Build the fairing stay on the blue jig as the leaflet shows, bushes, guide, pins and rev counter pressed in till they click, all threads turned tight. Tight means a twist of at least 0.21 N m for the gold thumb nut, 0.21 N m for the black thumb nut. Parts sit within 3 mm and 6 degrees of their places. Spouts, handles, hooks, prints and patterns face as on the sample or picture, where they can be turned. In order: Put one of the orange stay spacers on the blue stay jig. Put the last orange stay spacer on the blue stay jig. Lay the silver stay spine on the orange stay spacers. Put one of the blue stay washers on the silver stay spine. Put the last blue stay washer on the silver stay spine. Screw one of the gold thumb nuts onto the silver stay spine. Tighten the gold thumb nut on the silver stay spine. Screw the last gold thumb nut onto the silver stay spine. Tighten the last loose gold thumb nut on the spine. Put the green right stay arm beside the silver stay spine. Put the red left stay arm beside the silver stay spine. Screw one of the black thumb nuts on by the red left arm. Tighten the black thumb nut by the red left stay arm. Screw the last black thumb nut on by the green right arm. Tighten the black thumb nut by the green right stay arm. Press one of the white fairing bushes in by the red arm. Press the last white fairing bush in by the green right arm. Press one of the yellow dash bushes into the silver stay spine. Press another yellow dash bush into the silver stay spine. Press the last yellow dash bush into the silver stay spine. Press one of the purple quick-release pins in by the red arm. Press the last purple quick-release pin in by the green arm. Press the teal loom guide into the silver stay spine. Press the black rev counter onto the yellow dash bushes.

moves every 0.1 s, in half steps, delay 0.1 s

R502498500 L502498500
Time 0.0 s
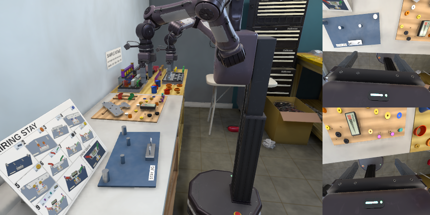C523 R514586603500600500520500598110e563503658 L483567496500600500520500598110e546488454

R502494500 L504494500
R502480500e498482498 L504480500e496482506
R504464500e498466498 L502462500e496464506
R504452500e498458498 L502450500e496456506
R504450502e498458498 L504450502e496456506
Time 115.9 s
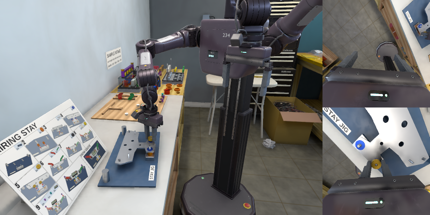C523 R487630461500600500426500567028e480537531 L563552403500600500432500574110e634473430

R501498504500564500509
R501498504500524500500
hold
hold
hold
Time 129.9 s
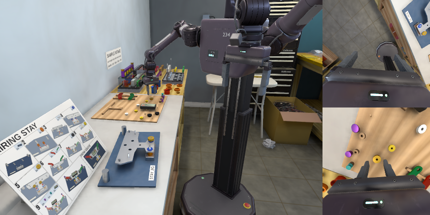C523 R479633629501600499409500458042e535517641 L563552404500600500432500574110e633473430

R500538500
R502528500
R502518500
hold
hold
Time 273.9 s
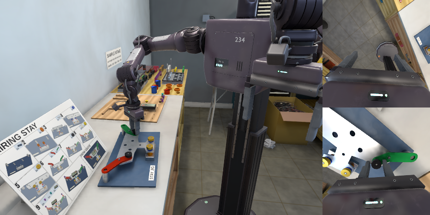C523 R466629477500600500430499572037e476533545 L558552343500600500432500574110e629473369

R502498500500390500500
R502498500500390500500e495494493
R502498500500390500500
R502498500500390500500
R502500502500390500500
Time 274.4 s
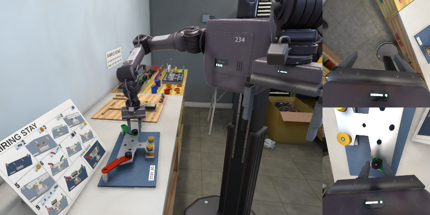C523 R466629477500600500403500476037e476532544 L558552344500600500432500574110e629473369

R502500502500390500500
R502498502500390500500
R502498500500390500500
R502498500500390500500
R502498500500390500500e495494493
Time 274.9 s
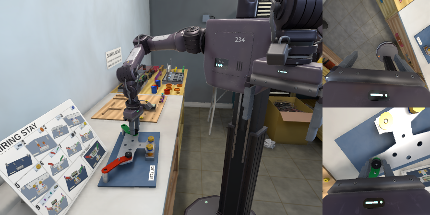C523 R466629477500600500472500404037e476532545 L558552344500600500432500574110e629473369

R502498500500390500500
R502498500500390500500
R504500501500390500500
R502500500500390500500
R502498500500390498500
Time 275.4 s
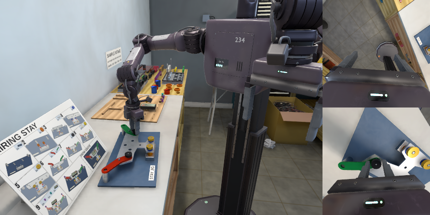C523 R466629477500600501569501428037e476531544 L559552343500600500432500574110e629473370

R502498500500390498500
R502498500498390500500e497490495
R502498500498390500500
R502498500500390500500
R504500503500396500463
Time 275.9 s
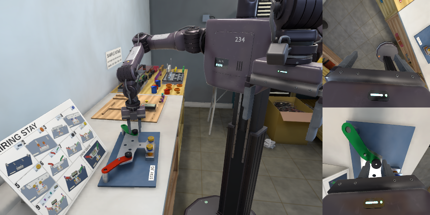C523 R466629477500600500597500524037e476529544 L558552343500600500432500574110e629473369

R502498502500428500500
R502498502500466500500
R502498500500494500500
R502498500500516500500
R502498500500556500500
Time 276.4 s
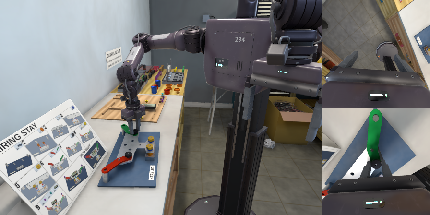C523 R466629477500600500571500570027e476529544 L558552344500600500432500574110e629473369

R502498500500592500500
R502498500500608500500
R502498500500610500500
R502498500502610500500
R502498500502610500500e495500493
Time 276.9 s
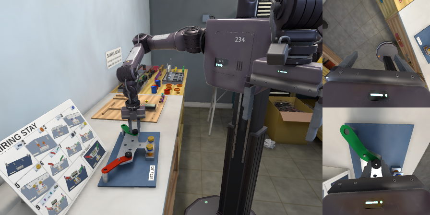C523 R466629477500600500600500498027e476530544 L558552344500600500432500574110e629473369

R502498500500610502500
R502498500502610502500
R502498500502610500500
R502498500502610500500
R502498500502610500500
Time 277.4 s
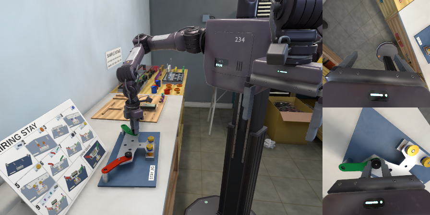C523 R466629477500600500548500412027e476531545 L558552344500600500432500574110e629473369

R502498500502610500500e496502491
R502498500502610500500
R502498500502610500500
R502498500502610500500
R502498500502610500500
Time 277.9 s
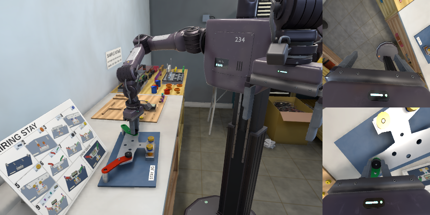C523 R466629477500600500449500414027e476532545 L558552344500600500432500574110e629473369

R502498500502610500500
R502498500502610500500e495500493
R502498500500612500500
R502498500500610500500
R502498500500610500500
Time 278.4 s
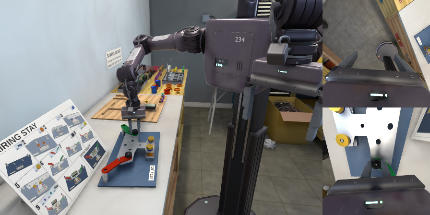C523 R466629477500600500400500501027e476532545 L558552344500600500432500574110e629473369

R502498500500610500500
R502498500500610500500
R502498500500610500500e497500495
R502498500500610500500
R502498500500604500510
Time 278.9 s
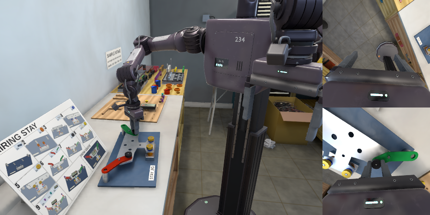C523 R466629477500600500451500587027e477533545 L559552344500600500432500574110e629473369

R502498500500564500500
R502498500500524500500
hold
hold
hold
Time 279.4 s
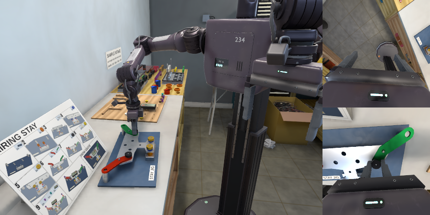C523 R466629477500600500499500600034e477533545 L559552344500600500432500574110e629473370

hold
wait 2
R502500500500454500500
R502500500500406500500
R502498500500390500500
R502498502500390500500e495492493
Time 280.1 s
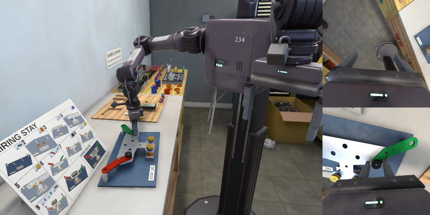C523 R466629477500600500465500594037e477533545 L559552344500600500432500574110e629473369

R502498502500390500500
R502498500500390500500
R504500501500390500500
R504498501500390500500
R502498502500390500500
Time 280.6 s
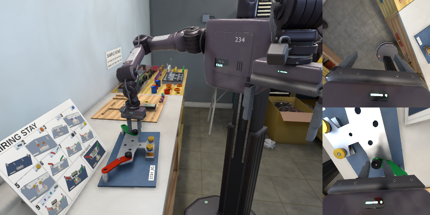C523 R466629477500600500401500517037e476532545 L559552343500600500432500574110e629473369

R502498500500390500500
R502498500500390500500
R502498500500390500500
R502500500500390500500
R502500500500390500500e495492495
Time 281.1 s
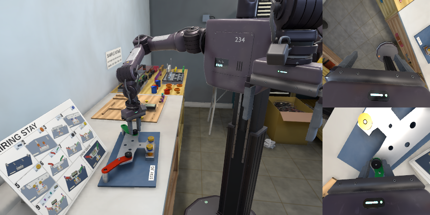C523 R466629477500600500436501423037e476532544 L558552344500600500432500574110e629473369

R502498502500390500500
R502496500498390500500
R504500501500390500500
R502500500500390500500
R502498500500390500500
